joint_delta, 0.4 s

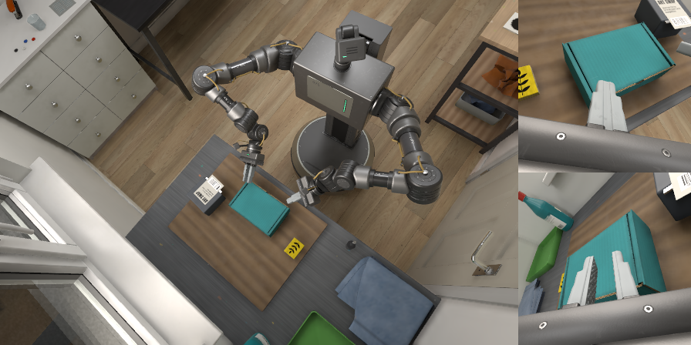R joints 109 31 -119 128 -29 -63 -2, 601 -107 136, 89 32 -34, 8 -82 -56, 20. L joints 122 37 -115 122 -36 -19 -46, 582 107 180, 62 -49 -62, -62 -79 1, 0. Torso joints 641. Base. Camera 792 333 1478, -17 -29 -94, -58 80 -14

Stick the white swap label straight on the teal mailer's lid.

R541438477496257481944512 L504504500506499500502500 T498 B500500500
